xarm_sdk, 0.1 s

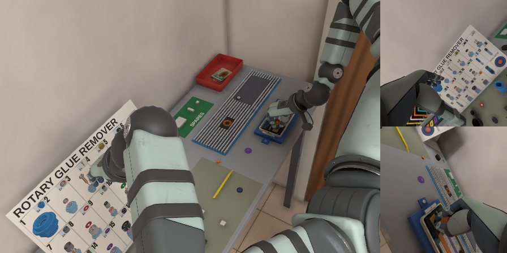R 363 -264 36, 8 -11 -99, 98 19 6, 0, tips 11 30 104, 19 41 105, 4 42 104, -8 36 47. L 467 293 331, 0 0 -100, -100 0 0, 81, tips 13 10 103, 18 -89 104, 3 -89 105, -11 -90 102. Base. Camera 90 513 879, 45 -54 -71, -83 -54 -11
right.set_servo_cartesian([363.1, -264.1, 36.1, 176.5, 7.2, 100.7])
right.set_gripper_position(0)
right.move_thumb(11.0, 29.8, 104.0)
right.move_index(19.0, 41.3, 105.2)
right.move_middle(4.4, 42.3, 104.1)
right.move_ring(-8.3, 35.8, 47.0)
left.set_servo_cartesian([467.4, 293.4, 331.4, 179.9, 0.0, -90.0])
left.set_gripper_position(850)
left.move_thumb(12.6, 10.3, 103.3)
left.move_index(17.7, -89.0, 104.3)
left.move_middle(3.4, -89.5, 105.3)
left.move_ring(-10.6, -90.1, 102.1)
base.move(0.0, 0.0, 0.0)

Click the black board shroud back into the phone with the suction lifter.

right.set_servo_cartesian([364.0, -266.5, 30.8, 176.3, 7.3, 100.6])
right.move_thumb(13.9, 44.0, 99.3)
right.move_index(17.7, 36.7, 102.7)
right.move_middle(4.4, 38.8, 102.3)
left.set_servo_cartesian([467.8, 293.2, 330.8, 179.9, 0.0, -90.0])
